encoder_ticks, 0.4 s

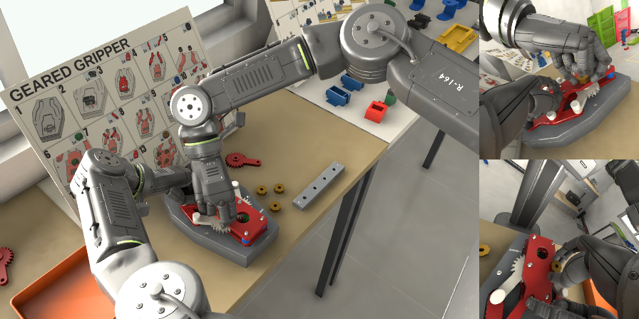R joints 103 15 -125 70 152 -78 -112, 494 -50 77, 0 -1 -100, -83 56 0, 21, tips 13 23 104, 20 55 105, 6 57 106, -9 36 47, -18 35 43. L joints 79 3 -90 32 138 -80 -74, 557 -42 53, -32 -17 -93, 14 97 -22, 0, tips 27 -65 79, 24 -92 102, 4 -33 53, -8 -32 49, -19 -32 46. Torso joints 605. Base. Camera 200 315 701, 40 -57 -72, -81 -59 1
3225,2220,627,2840,3776,1163,772,21,13,23,104,20,55,105,6,57,106,-9,36,47,-18,35,43,2948,2078,1019,2412,3619,1134,1206,0,27,-65,79,24,-92,102,4,-33,53,-8,-32,49,-19,-32,46,605,0,0,2048

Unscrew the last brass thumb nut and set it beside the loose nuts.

3264,2420,658,3146,3565,1610,1458,23,13,22,104,20,56,104,6,59,105,-9,36,47,-18,35,43,2949,2078,1014,2414,3614,1136,1210,0,27,-65,79,21,-87,104,4,-33,53,-8,-32,50,-18,-32,46,604,0,0,2048
